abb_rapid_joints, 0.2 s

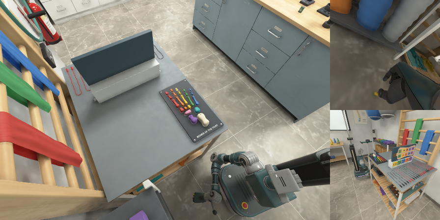R joints 14 21 -48 118 -10 -95 63, 438 -40 133, 2 0 -100, 96 -27 2, 13, tips 15 27 124, 15 66 125, 6 44 75, -10 40 66, -22 39 60. Torso joints 44. Base. Camera 659 -130 1692, -14 -46 -88, -94 33 -2
MoveAbsJ [13.9,21.2,-47.7,118.1,-10.0,-94.8,63.5], vmax, fine, tool0;
g_MoveTo 12.9;
Set_thumb [14.9,27.1,124.1];
Set_index [15.4,66.4,125.1];
Set_middle [6.3,43.6,74.8];
Set_ring [-9.8,40.3,66.2];
Set_little [-21.6,38.9,60.0];
Set_torso [44.0];
Set_base [0.0,0.0,0.0];

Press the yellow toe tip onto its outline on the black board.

MoveAbsJ [14.0,21.0,-47.8,118.1,-10.1,-95.0,63.4], vmax, fine, tool0;
g_MoveTo 13.3;
Set_thumb [15.5,26.7,124.4];
Set_index [15.2,66.8,125.1];
Set_middle [6.2,43.5,74.8];
Set_ring [-9.9,39.6,65.7];
Set_little [-21.4,38.9,60.1];
Set_base [-3.9,-23.0,-1.0];
